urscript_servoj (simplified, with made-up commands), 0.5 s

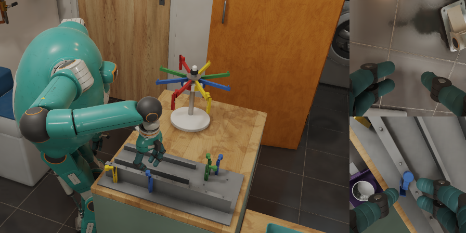R joints 125 133 -109 114 -74 93 151, 257 -522 1025, 2 13 -99, 83 55 9, 20, tips 0 -19 146, 12 18 147, -12 18 147. L joints 17 39 -89 58 -148 18 -48, 67 331 372, -7 -6 -100, -36 -93 8, 30, tips 0 24 146, 12 -23 147, -12 -23 147. Torso joints 469. Base. Camera 132 -1375 1829, 19 79 -58, 98 -20 5
right: servoj([2.1785, 2.3279, -1.9100, 1.9872, -1.2944, 1.6276, 2.6365])
right: rq_move(214)
right: set_thumb([0.000, -0.019, 0.146])
right: set_index([0.012, 0.018, 0.147])
right: set_middle([-0.012, 0.018, 0.147])
left: servoj([0.2996, 0.6764, -1.5506, 1.0039, -2.5820, 0.3108, -0.8296])
left: rq_move(195)
left: set_thumb([0.000, 0.024, 0.146])
left: set_index([0.012, -0.023, 0.147])
left: set_middle([-0.012, -0.023, 0.147])
set_torso([0.469])
set_base([0.000, 0.000, 0.0000])

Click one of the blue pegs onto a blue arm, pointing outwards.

right: servoj([2.1648, 2.3195, -1.9379, 1.9873, -1.2960, 1.5974, 2.6222])
left: rq_move(193)
